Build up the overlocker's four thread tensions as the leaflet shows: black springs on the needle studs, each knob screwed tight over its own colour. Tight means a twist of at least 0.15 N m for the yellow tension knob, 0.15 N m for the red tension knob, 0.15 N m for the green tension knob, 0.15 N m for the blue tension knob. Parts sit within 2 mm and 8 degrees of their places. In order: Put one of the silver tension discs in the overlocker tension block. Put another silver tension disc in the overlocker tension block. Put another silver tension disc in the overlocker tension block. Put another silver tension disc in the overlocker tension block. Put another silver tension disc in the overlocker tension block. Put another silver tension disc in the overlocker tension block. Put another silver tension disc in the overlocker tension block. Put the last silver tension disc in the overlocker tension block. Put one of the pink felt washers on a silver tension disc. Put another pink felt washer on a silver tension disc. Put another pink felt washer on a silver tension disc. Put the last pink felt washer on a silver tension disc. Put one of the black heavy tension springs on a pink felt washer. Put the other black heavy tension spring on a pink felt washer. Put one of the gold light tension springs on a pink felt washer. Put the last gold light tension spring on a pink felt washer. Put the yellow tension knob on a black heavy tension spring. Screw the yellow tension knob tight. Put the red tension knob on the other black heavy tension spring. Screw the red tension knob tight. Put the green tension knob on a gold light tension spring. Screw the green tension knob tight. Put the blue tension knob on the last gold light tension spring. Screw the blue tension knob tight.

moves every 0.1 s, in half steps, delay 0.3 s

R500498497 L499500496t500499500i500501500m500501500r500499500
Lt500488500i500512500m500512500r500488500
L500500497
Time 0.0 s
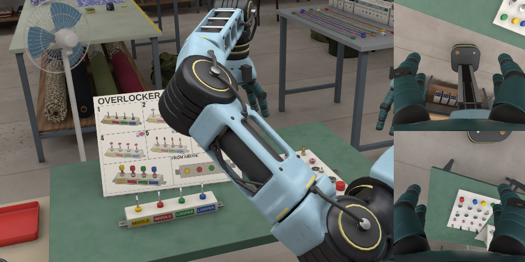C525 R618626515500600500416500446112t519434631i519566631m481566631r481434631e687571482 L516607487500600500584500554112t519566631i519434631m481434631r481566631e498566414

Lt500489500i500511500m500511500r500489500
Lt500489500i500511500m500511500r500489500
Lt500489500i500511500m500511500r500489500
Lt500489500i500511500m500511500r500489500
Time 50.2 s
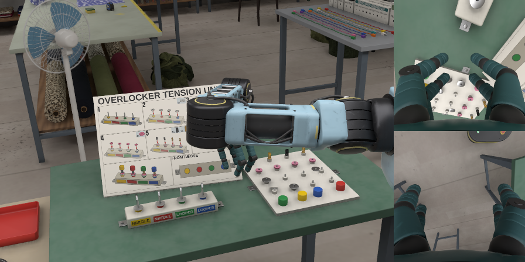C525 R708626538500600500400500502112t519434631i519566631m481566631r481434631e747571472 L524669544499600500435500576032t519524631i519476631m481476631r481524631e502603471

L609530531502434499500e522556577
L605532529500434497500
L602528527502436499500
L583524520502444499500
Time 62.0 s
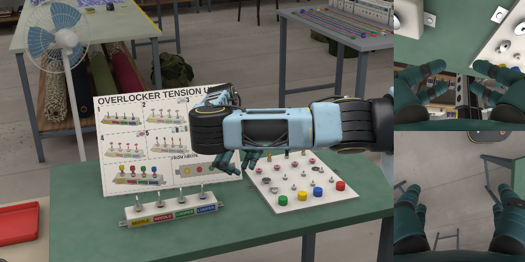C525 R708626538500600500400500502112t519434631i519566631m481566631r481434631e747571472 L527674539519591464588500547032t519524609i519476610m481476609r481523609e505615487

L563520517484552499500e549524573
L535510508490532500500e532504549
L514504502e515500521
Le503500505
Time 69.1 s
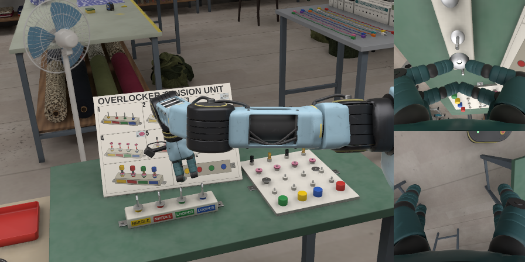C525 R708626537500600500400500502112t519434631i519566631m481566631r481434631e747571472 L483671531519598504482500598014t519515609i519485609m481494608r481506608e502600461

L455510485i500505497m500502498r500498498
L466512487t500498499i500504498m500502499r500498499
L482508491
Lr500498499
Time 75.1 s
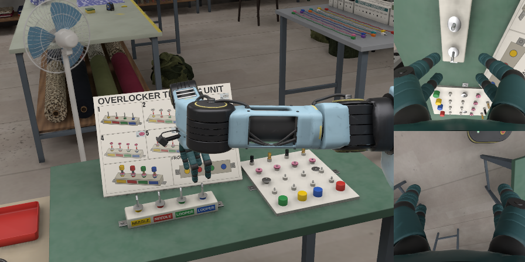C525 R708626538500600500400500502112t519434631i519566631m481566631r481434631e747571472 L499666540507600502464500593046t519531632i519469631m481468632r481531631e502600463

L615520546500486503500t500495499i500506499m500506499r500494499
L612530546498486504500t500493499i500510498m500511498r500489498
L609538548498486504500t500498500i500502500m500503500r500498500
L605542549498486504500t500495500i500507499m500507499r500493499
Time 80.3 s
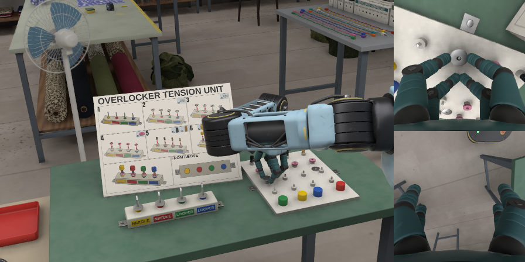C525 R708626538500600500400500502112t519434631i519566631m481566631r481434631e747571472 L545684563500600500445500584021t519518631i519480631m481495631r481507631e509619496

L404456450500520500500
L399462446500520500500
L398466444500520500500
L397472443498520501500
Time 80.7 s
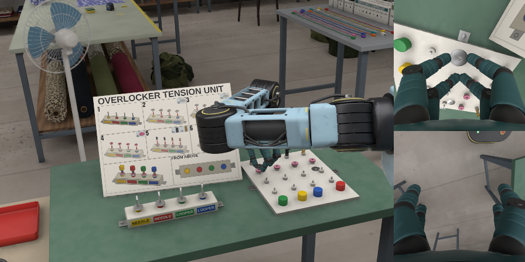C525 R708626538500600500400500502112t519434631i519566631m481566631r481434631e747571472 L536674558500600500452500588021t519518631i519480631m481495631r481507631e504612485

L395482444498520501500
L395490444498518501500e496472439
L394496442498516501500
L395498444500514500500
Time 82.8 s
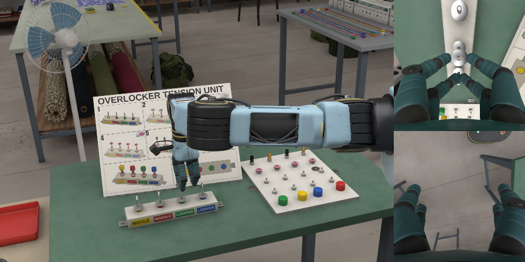C525 R708626538500600500400500502112t519434631i519566631m481566631r481434631e747571472 L485673532500600500473500596021t519518631i519480631m481495631r481507631e503598460

L500532497
L502538499
L502538499t500497499i500505499m500505498r500495498
L500530497t500499500i500502500m500502500r500498500
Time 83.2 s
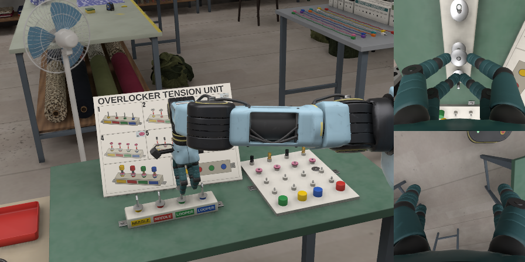C525 R708626537500600500400500502112t519434631i519566631m481566631r481434631e747571472 L485676532500600500473500596021t519518631i519480631m481495631r481507631e502599461

L500518497500500500500t500501500i500499500m500499500r500501500
Lt500504500i500497500m500497500r500503500
Lt500505500i500495500m500495500r500505500
Lt500509500i500491500m500483500r500515500
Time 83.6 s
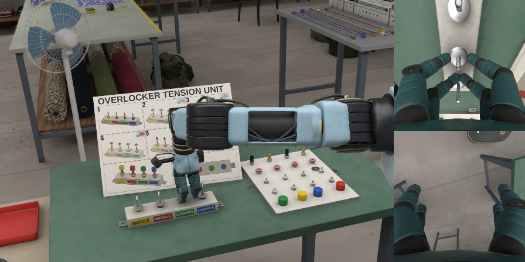C525 R708626538500600500400500502112t519434631i519566631m481566631r481434631e747571472 L485683532500600500473500596022t519518631i519480631m481494631r481508631e502600463

Lt500504500i500495500
Lt500501500i500501500r500511500
Lt500498500
hold
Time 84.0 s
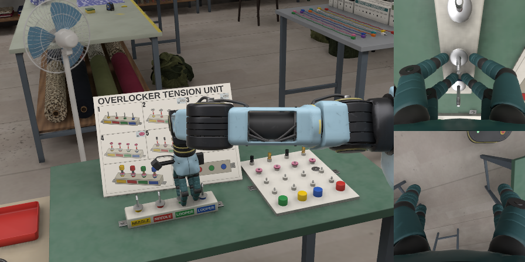C525 R708626538500600500400500502112t519434631i519566631m481566631r481434631e747571472 L485683532500600500473500596035t519525631i519474631m481485632r481516631e502600463

L502498499
hold
hold
Lt500502501i500498501m500497501r500502501
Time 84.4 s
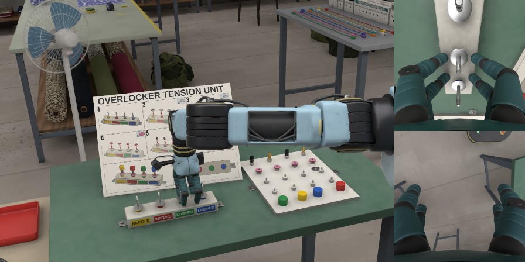C525 R708626538500600500400500502112t519434631i519566631m481566631r481434631e747571472 L485683532500600500473500596032t519524631i519476631m481476631r481524631e502600463

Lt500512503i500488503m500487503r500512503
Lt500526503i500473503m500473503r500527503
Lt500535500i500465500m500467500r500533500
Lt500527498i500468497m500468497r500532497
Lt500518496
Lt500508498
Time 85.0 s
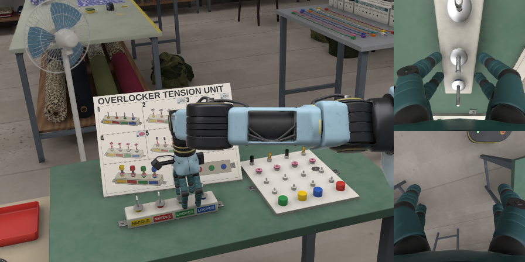C525 R708626538500600500400500502112t519434631i519566631m481566631r481434631e747571472 L485683532500600500473500596077t519548634i519454635m481455635r481545635e502600463

hold
hold
L503480498t500488500i500512500m500511500r500489500
L504462499t500488500m500512500
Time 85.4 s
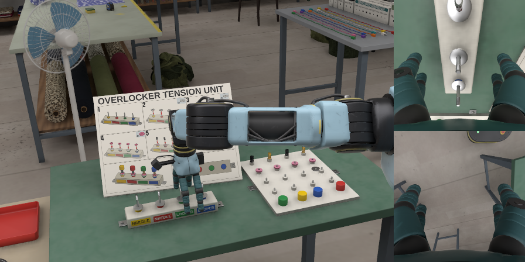C525 R708626538500600500400500502112t519434631i519566631m481566631r481434631e747571472 L485683532500600500473500596112t519566631i519435631m481434631r481565631e502600463

L518438505t500489500i500511500r500489500
L537430515500502500500t500490499i500510499m500510499r500490499
L571448528500510497500t500489498i500511498m500510499r500490499
L598476539501518494500t500489494i500511494m500511497r500490496
L614498545500530490500t500486486i500513487m500511490r500488489
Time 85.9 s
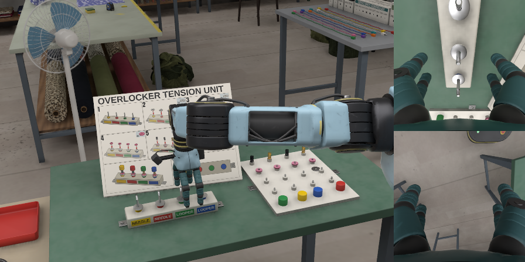C525 R708626537500600500400500502112t519434631i519566631m481566631r481434631e747571472 L486676533500600500473500596091t519553631i519446631m481446632r481554632e503598461

L620506546501538487500t500484483i500517483m500515484r500483483
L620508546501542484500t500487486i500514485m500515484r500485484
L619508544500544483500t500491491i500510489m500512487r500489488
L617508542500544483500t500497496i500504495m500509491r500493492
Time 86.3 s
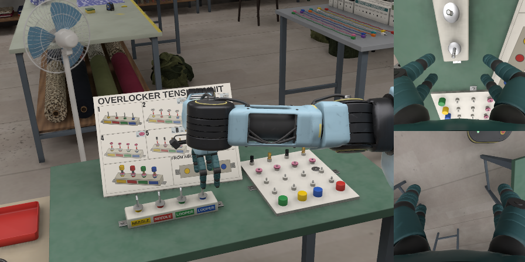C525 R708626538500600500400500502112t519434631i519566631m481566631r481434631e747571472 L503672540503600500486500599059t519537622i519461624m481459626r481540626e502601466

L617510542499544484500t500498497i500502497m500503496r500498496
L619512544499544484500t500499499i500502498m500502498r500498498
L617514545497544485500i500503498m500502499r500498499e520542584
L614514545497544485500t500497499i500504498m500504498r500496498
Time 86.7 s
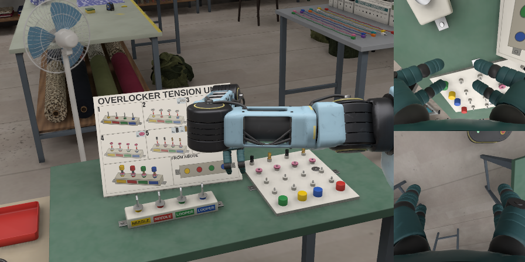C525 R708626537500600500400500502112t519434631i519566631m481566631r481434631e747571472 L524673548512599498513501599036t519525610i519473611m481474611r481526611e502607477

L613514543495544486500t500501500i500501500m500501499r500499499
L613514543495544486500t500501500
L614514545494544487500
L612514546494544487500i500499500
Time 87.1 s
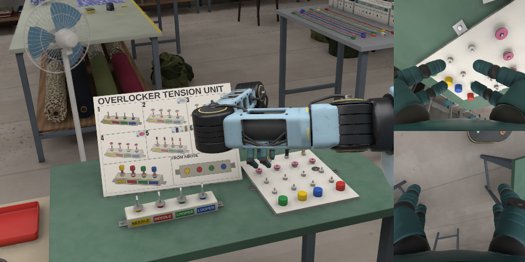C525 R708626538500600500400500502112t519434631i519566631m481566631r481434631e747571472 L547676557520597490542501591030t519523609i519477609m481477609r481523609e507615492

L612514546492542489500
L609514544492542489500
L603514540490542490500
L586510533491538491500
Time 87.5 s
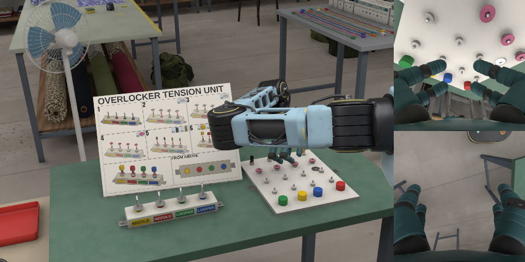C525 R708626538500600500400500502112t519434631i519566631m481566631r481434631e747571472 L567679565524595479565501576033t519525609i519476609m481476609r481524609e518622510

L563508524494530495500
L536504514498518497500
L515502504500508497500
L502500499
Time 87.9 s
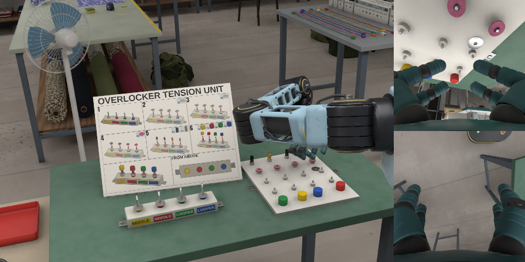C525 R708626538500600500400500502112t519434631i519566631m481566631r481434631e747571472 L584681572522592467581501558033t519525609i519475609m481476609r481524609e534625523

hold
hold
hold
hold
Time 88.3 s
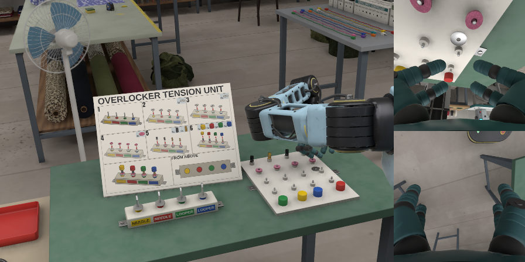C525 R708626537500600500400500502112t519434631i519566631m481566631r481434631e747571472 L586681572522591466583500555033t519525609i519475609m481476609r481524609e536626524

hold
L497500500
hold
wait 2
L498516497
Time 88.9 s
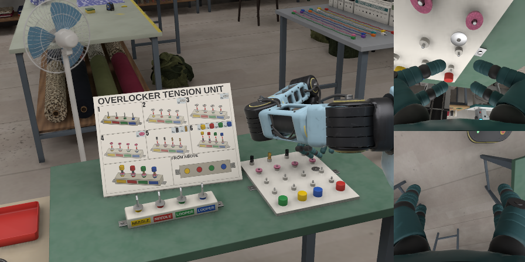C525 R708626538500600500400500502112t519434631i519566631m481566631r481434631e747571472 L585682573522591466583500555033t519525609i519475609m481476609r481524609e536626524

L498532497
L499548496
L499552496t500495500i500505500m500505500r500495500
L499546496
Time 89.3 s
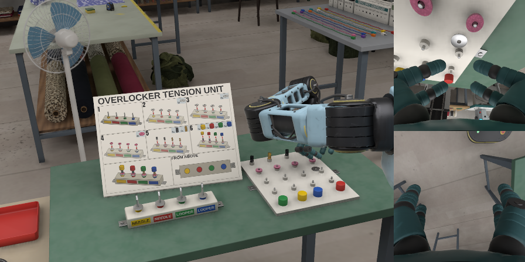C525 R708626538500600500400500502112t519434631i519566631m481566631r481434631e747571472 L585685573522591466583500555033t519525609i519475609m481476609r481524609e537627524

L499532498t500495500i500505500m500505500r500495500
L499516498t500495500i500505500m500505500r500495500
Lt500495500i500505500m500505500r500495500
Lt500495500i500505500m500505500r500495500
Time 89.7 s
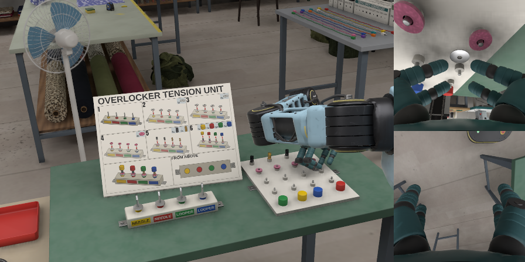C525 R708626538500600500400500502112t519434631i519566631m481566631r481434631e747571472 L585693573522591466583500555023t519520609i519480609m481481609r481519609e538629524

Lt500495500i500505500m500505500r500495500
Lt500495500i500505500m500505500r500495500
Lt500501500i500500501m500505500r500495500
Li500500499m500505500r500495500
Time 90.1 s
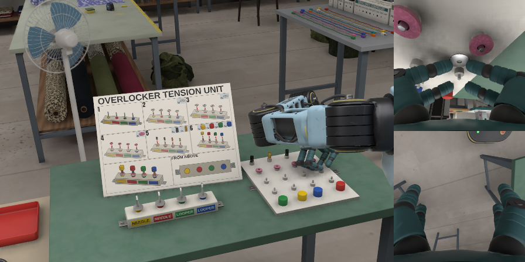C525 R708626537500600500400500502112t519434631i519566631m481566631r481434631e747571472 L585693573522592466583500555014t519515609i519484609m481485609r481514609e538630524

Lt500501499i500500499m500505500r500495500
Lm500505500r500495500
Lm500505500r500495500
Lt500498499i500503499m500502498r500499498
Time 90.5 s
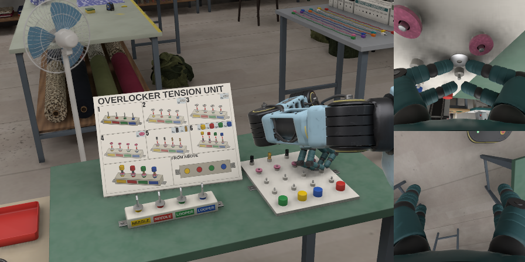C525 R708626537500600500400500502112t519434631i519566631m481566631r481434631e747571472 L585693572522592467583500555014t519515609i519485609m481491609r481509609e538630524

Lt500497498i500506497m500504496r500496496
Lt500495497i500508495m500506493r500494494
Lm500506495
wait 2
L499490498
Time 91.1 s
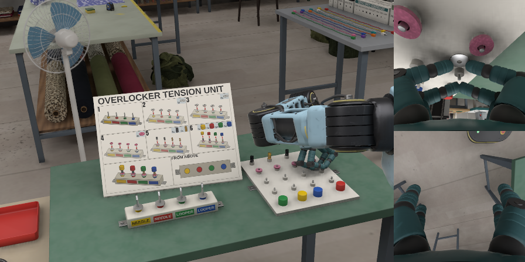C525 R708626537500600500400500502112t519434631i519566631m481566631r481434631e747571472 L585693572522592466583500555014t519515608i519485608m481494607r481506607e538630524

L499478498
L499460498t500495498i500507496m500504497r500496497
L498450497t500497499i500505498m500502499r500498499
L494444495500496500500t500498499i500504498m500501499r500499499
L489444491500490500500
L476454487500484500500t500497498i500505497m500503498r500497498
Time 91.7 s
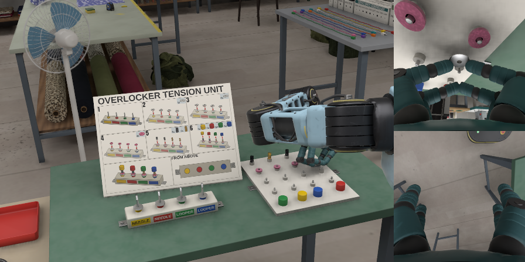C525 R708626538500600500400500502112t519434631i519566631m481566631r481434631e747571472 L585688573522592467583500556014t519515609i519485609m481494608r481506607e537628524

L465466481499480498500t500496498i500506497
L455478478499478498500i500507496m500504497r500496497
L451486476497476500500t500495497i500508495m500505496r500495496
L448490475498476501500i500509495m500506496
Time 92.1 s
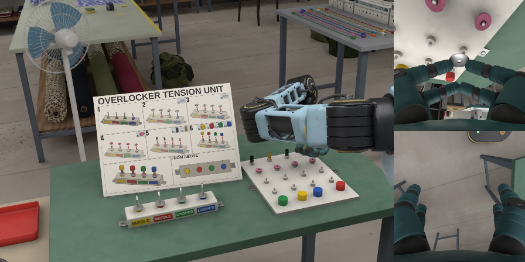C525 R708626538500600500400500502112t519434631i519566631m481566631r481434631e747571472 L582679571525592469578500562014t519515609i519485609m481494608r481506608e531625521

L448490475500476500500t500496498i500506496m500503498r500497498
L448490475500478500500t500498499i500504498m500501500r500499500
L448490475499478498500
L450492477499476498500m500501499
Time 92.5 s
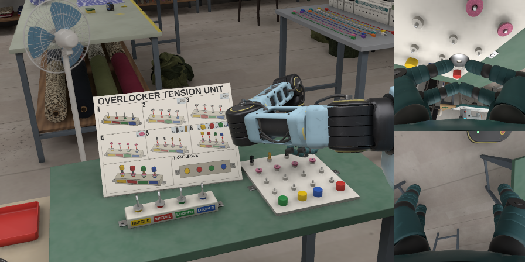C525 R708626538500600500400500502112t519434631i519566631m481566631r481434631e747571472 L573677567529592473568500573014t519515609i519485609m481494607r481506607e522623513

L450492477500476500500
L451492476498476501500
L450490474498478501500
L448490475499478498500
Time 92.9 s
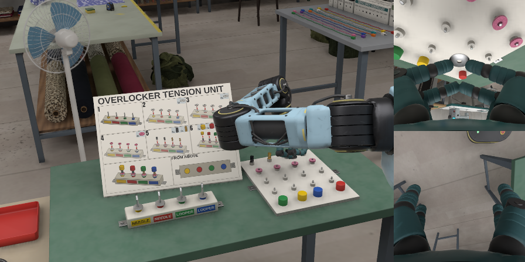C525 R708626538500600500400500502112t519434631i519566631m481566631r481434631e747571472 L563675563534592478555499583014t519515609i519485609m481493608r481507608e515621505

L448490475500476500500
L450490477500476500500
L450490477500476500500
L450490477500478500500
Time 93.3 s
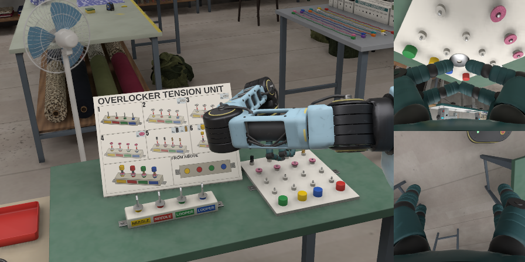C525 R708626538500600500400500502112t519434631i519566631m481566631r481434631e747571472 L555674559536591482545500590014t519515609i519485609m481493608r481507608e509618497

L448490475500478500500
L448490475500478500500
L450490477499476498500
L450492477497476500500
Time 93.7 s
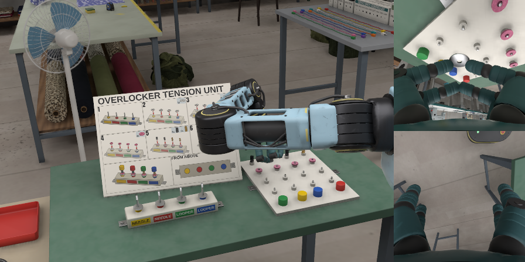C525 R708626538500600500400500502112t519434631i519566631m481566631r481434631e747571472 L545672555539592489530499596014t519515609i519485609m481493608r481507608e505614488

L450492477498476501500
L448490475498478501500
L448490475500478500500
L447492476500476500500
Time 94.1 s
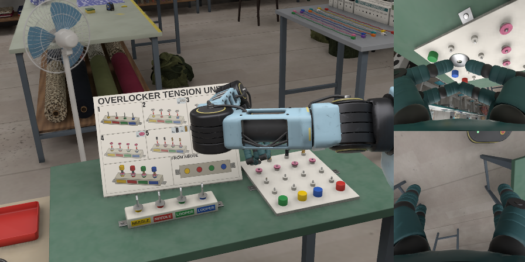C525 R708626538500600500400500502112t519434631i519566631m481566631r481434631e747571472 L536671551540591494515500599014t519515609i519485609m481493608r481507608e503610480

L447492476500476500500
L447492476500476500500
L447494476500478500500
L448496475501478502500
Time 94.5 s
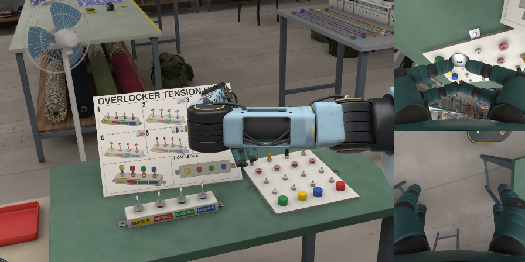C525 R708626537500600500400500502112t519434631i519566631m481566631r481434631e747571472 L526670547541591500500500600014t519515609i519485609m481493608r481507608e502605473

L448496475500476503500
L448498475498476501500e501488470
L447498476500476500500
L447500476500480500500
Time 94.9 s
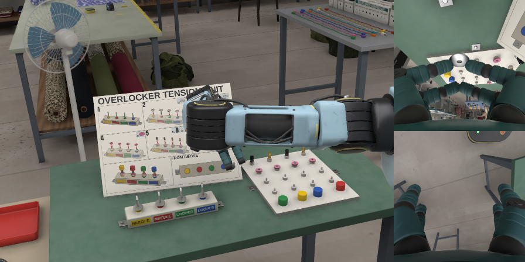C525 R708626538500600500400500502112t519434631i519566631m481566631r481434631e747571472 L518669544540591505488500599014t519515609i519485609m481493608r481507608e502601467

L447502476500484500500
L448504475
L451508476
L461510479
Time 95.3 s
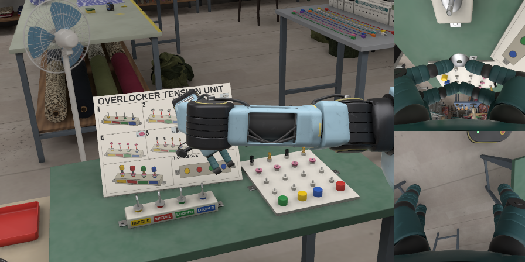C525 R708626537500600500400500502112t519434631i519566631m481566631r481434631e747571472 L507669539539591510474500597014t519515609i519485609m481493608r481507608e502599462

L470512482
L482508488
hold
L500500497
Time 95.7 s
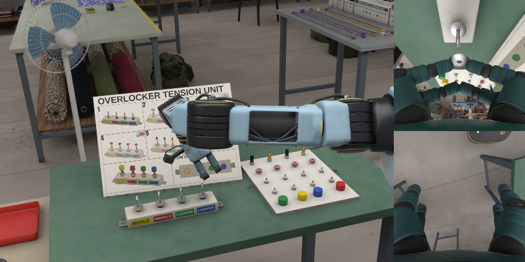C525 R708626538500600500400500502112t519434631i519566631m481566631r481434631e747571472 L501671536540591511474500597014t519515609i519485609m481493608r481507608e503598461

L503498498501498502500
hold
hold
L502506499498500504500
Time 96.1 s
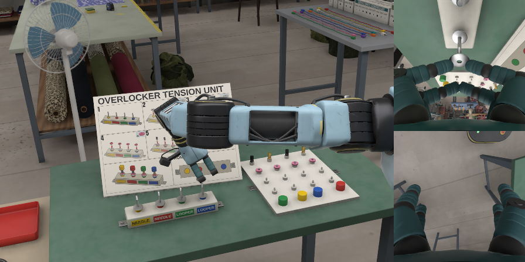C525 R708626538500600500400500502112t519434631i519566631m481566631r481434631e747571472 L500672536539591511474500596014t519515609i519485609m481493608r481507608e503598461

L503514500496502508500
L503516500496502508500
L502512499
L502512499500500503500
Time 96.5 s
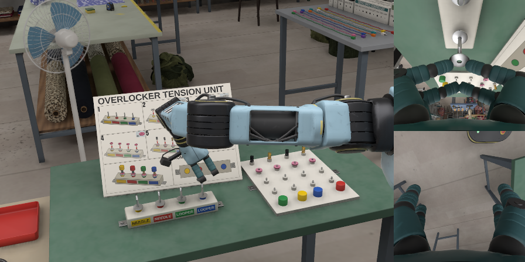C525 R708626537500600500400500502112t519434631i519566631m481566631r481434631e747571472 L500673536537592510473500596014t519515609i519485609m481493608r481507608e503598461

L502514496
L503522498
L500532497
L502538499
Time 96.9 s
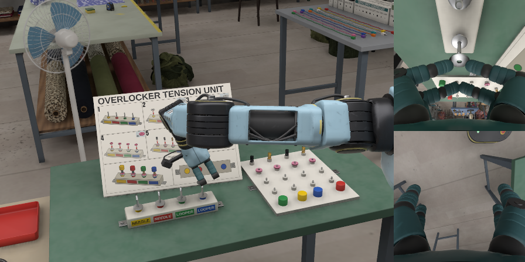C525 R708626537500600500400500502112t519434631i519566631m481566631r481434631e747571472 L500676536535593509474501596014t519515609i519485609m481493608r481507608e502599462

L500540497i500503498
L502530499t500499500i500501500m500501500r500499500
L500518497t500501500i500499500m500499500r500501500
Lt500504500i500496500m500496500r500503500
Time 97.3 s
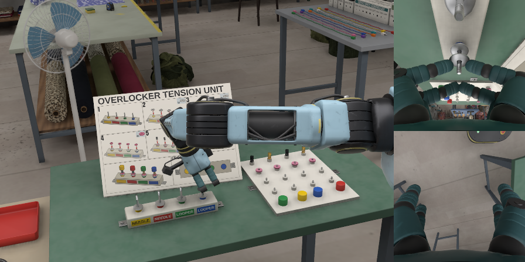C525 R708626538500600500400500502112t519434631i519566631m481566631r481434631e747571472 L500683536535593509474501597014t519515609i519485609m481493608r481507608e502600464

Lt500506500i500494500m500494500r500506500
Lt500509501i500491501m500484501r500516501
Lt500506500i500493500m500485501r500515501
Lt500504500
